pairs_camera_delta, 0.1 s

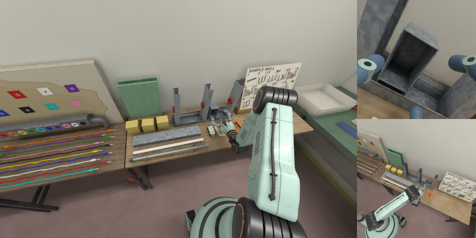R 282 -18 881, -27 -69 68, 96 -21 17, 84, tips 0 -50 147, 43 25 147, -44 25 147. Base. Head -12 50. Camera 759, 0 -64 -77

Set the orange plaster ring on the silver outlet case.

position x=+2 y=+3 z=-3 rotation rx=+0.2 ry=-0.2 rz=-0.1 grip=-1 thumb thumb_x=+0 thumb_y=+0 thumb_z=+0 index index_x=+1 index_y=+0 index_z=+0 middle middle_x=+1 middle_y=+0 middle_z=+0 | base forward=+0 left=+0 turn_left=+0.0
